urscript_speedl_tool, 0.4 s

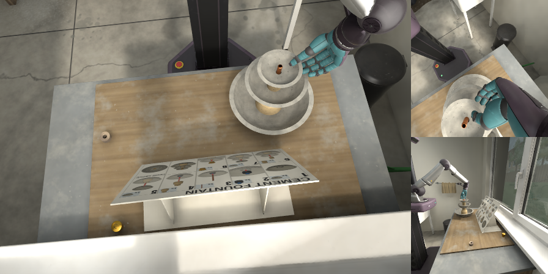R 192 649 433, -73 67 -10, 56 68 46, 20, tips 15 29 124, 21 64 126, 4 65 125, -13 65 122, -28 67 110. Base. Camera 871, -6 94 34, 100 6 0

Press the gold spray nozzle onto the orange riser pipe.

speedl(in_tool([0.008, 0.009, -0.064, 0.00, 0.00, 0.00]), a=5)
rq_move(201)
set_thumb([0.000, 0.000, 0.000])
set_index([0.000, 0.000, 0.000])
set_middle([0.000, 0.000, 0.000])
set_ring([0.000, 0.000, 0.000])
set_little([0.000, 0.000, 0.000])
set_base([0.000, 0.000, 0.000])
